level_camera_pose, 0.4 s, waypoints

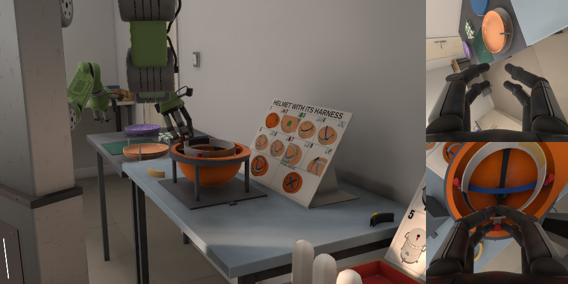R -95 300 1450, 40 91 -12, -28 0 -96, 0, tips 18 -7 146, 18 6 146, -18 15 147, -18 -13 147. L -401 261 1691, 5 64 76, -14 76 -63, 25, tips 19 20 147, 18 -21 147, -18 -21 147, -18 21 147. Base. Camera 1293, 0 22 98, 100 2 0
R476575613540591488472500404000t500500500i500500500m500500500r500500500 L400565673505564576486576437025t500500500i500500500m500500500r500500500 B500500500

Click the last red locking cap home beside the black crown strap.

R476579613540591488472500404000t500502500i500497499m500494498r500506498
